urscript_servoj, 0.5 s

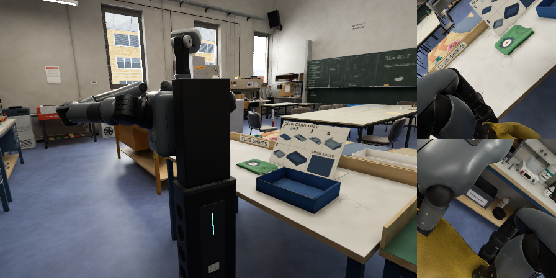R joints 83 53 -62 99 114 -67 -30, 551 3 1102, -1 0 -100, -1 100 0, 2, tips 18 30 123, 24 49 124, 6 49 125, -13 48 121. L joints 66 60 -44 128 102 -70 -10, 433 4 1103, 1 1 -100, 0 100 1, 0, tips 12 -37 123, 24 -48 124, 6 -53 126, -13 -49 121. Torso joints 667. Base. Camera -815 354 1292, 86 -46 -22, -48 -88 -2
servoj([1.4567, 0.9286, -1.0867, 1.7198, 1.9978, -1.1648, -0.5191]) # right
rq_move(249) # right
set_thumb([0.018, 0.030, 0.123]) # right
set_index([0.024, 0.049, 0.124]) # right
set_middle([0.006, 0.049, 0.125]) # right
set_ring([-0.013, 0.048, 0.121]) # right
servoj([1.1442, 1.0430, -0.7660, 2.2336, 1.7803, -1.2303, -0.1713]) # left
rq_move(255) # left
set_thumb([0.012, -0.037, 0.123]) # left
set_index([0.024, -0.048, 0.124]) # left
set_middle([0.006, -0.053, 0.126]) # left
set_ring([-0.013, -0.049, 0.121]) # left
set_torso([0.667])
set_base([0.000, 0.000, 0.0000])

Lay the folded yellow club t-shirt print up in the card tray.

servoj([1.4560, 0.9314, -1.0854, 1.7218, 1.9985, -1.1660, -0.5198]) # right
rq_move(255) # right
set_thumb([0.022, 0.069, 0.104]) # right
set_index([0.021, 0.025, 0.112]) # right
set_middle([0.006, 0.037, 0.118]) # right
set_ring([-0.012, 0.048, 0.120]) # right
servoj([1.1449, 1.0429, -0.7666, 2.2366, 1.7782, -1.2296, -0.1679]) # left
set_thumb([0.022, -0.074, 0.103]) # left
set_index([0.022, -0.025, 0.112]) # left
set_middle([0.006, -0.038, 0.118]) # left
set_ring([-0.013, -0.048, 0.121]) # left
set_base([-0.019, 0.003, -0.2934])
